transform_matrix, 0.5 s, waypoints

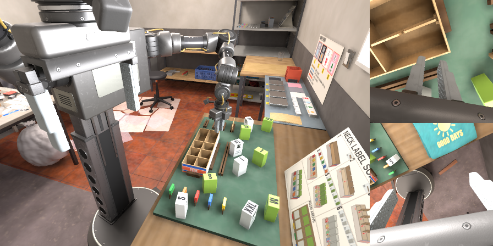R 520 -361 513, 0 0 -100, 0 -100 0, 110. L 437 316 97, 0 0 -100, 36 93 0, 20. Base. Camera 746 -505 648, -46 73 -51, 85 52 -1
right matrix: 1.000 0.000 -0.001 0.520 0.000 -1.000 0.000 -0.361 -0.001 0.000 -1.000 0.513; gripper: 0.110
left matrix: -0.932 0.363 -0.002 0.437 0.363 0.932 -0.002 0.316 0.001 -0.002 -1.000 0.097; gripper: 0.020
base: 0.000 0.000 0.000

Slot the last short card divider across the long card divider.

right matrix: 1.000 0.000 0.000 0.520 0.000 -1.000 0.000 -0.362 0.000 0.000 -1.000 0.513
left matrix: -0.317 0.948 0.002 0.459 0.948 0.317 -0.003 0.449 -0.003 0.001 -1.000 0.088
